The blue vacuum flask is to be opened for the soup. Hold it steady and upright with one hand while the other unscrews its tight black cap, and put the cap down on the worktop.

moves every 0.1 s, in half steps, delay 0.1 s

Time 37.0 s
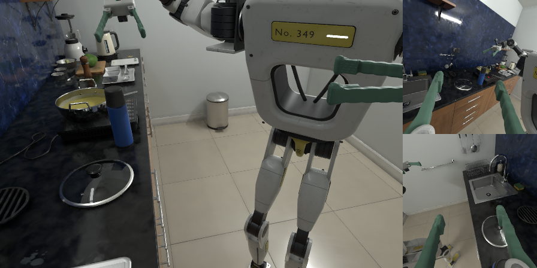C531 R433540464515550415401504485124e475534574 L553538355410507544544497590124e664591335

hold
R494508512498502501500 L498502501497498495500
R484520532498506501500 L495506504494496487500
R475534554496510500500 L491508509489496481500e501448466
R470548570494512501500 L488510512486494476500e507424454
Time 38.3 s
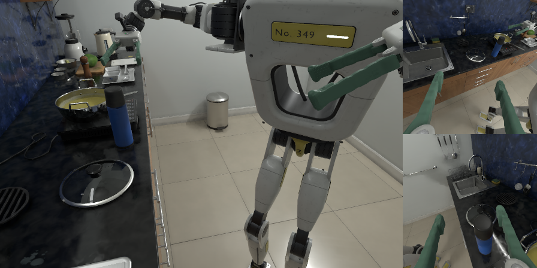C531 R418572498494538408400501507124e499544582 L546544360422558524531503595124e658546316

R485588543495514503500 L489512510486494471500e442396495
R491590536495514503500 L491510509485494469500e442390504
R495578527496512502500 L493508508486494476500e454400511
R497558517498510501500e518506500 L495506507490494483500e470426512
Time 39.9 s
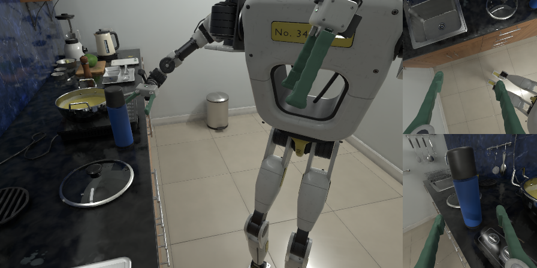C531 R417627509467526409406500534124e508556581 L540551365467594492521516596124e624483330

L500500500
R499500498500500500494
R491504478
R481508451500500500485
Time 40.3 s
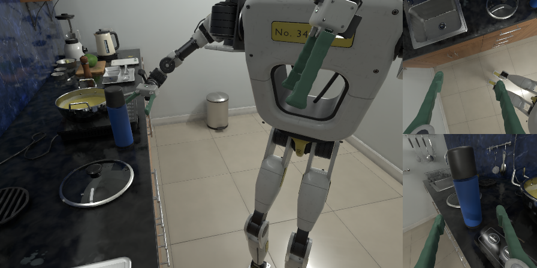C531 R416627507467526409406500534118e507557581 L540551365467594491521516596124e624483330

R471512427
R466518416500500500493
R470518424
R478514442
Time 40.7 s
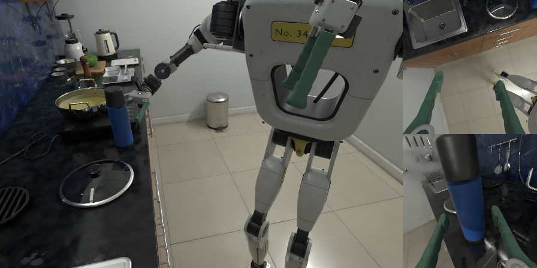C531 R411630492467525409406500534103e502562578 L540551365467594491521516596124e624483330

R486510462
R490506476
R496504487
hold
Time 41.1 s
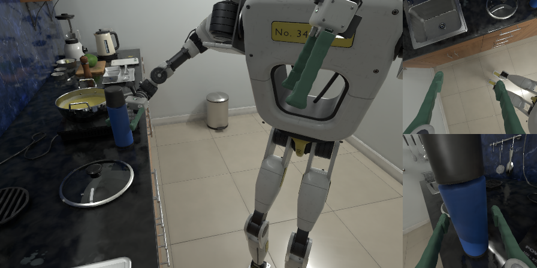C531 R408632484467525409406500534103e496567576 L540551365467594491521516596124e624483330

R500500500
R500500500500500500460e505508497
R500500500500500500460e505508497
R501500502500500500460e501500502
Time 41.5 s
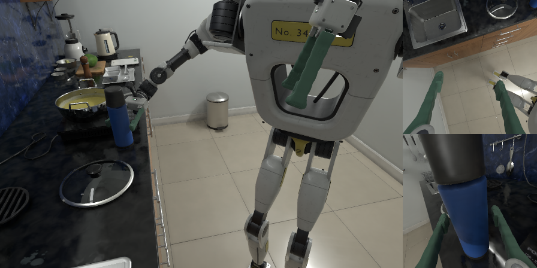C531 R408632484467525409406500534097e497568575 L540550365467594491521516596124e624482330

R501502502502500499460
R499498498500500500460
R499496498500500500490
R500498500500500500490
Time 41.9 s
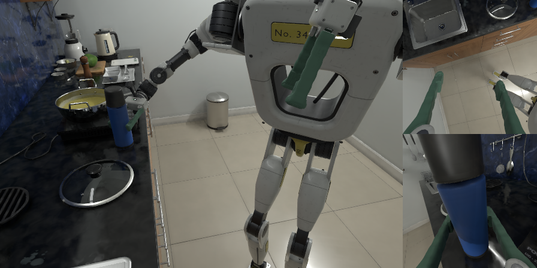C531 R408632484467526409406500534072e497567576 L540550365467594491521516596124e624483330

R500498500500500500490
hold
R500490500
R500480500
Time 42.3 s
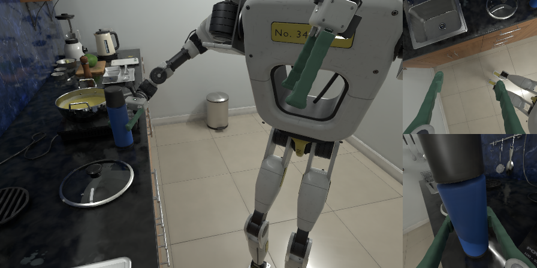C531 R408632484467526409406500534071e497567576 L540551365467594491521516596124e624483330

R503466501
R503452501
R502452499498500501500
R500466500
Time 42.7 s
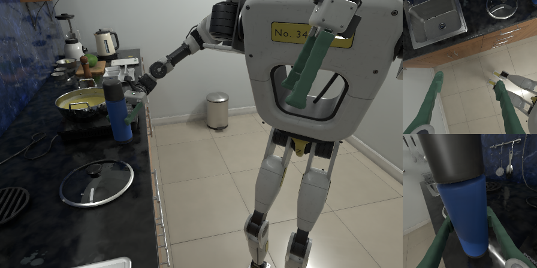C531 R408623484467526409406500534071e499562578 L540551365467594491521516596124e624483330

R500482500
R500492500
hold
hold
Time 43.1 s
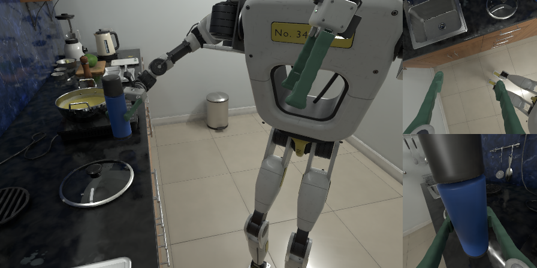C531 R408621484467526409406500534071e499561578 L540551365467594491521516596124e624483330

R508490485500496500500 L502500499495516498500e514478511
R517482467500492500500e493496499 L500500500488534497500e523458524
R527472449500486500500e487492500 L501498502485542496500e527452529
R534464437500482500500e478486500 L503500501485542496500e526460525
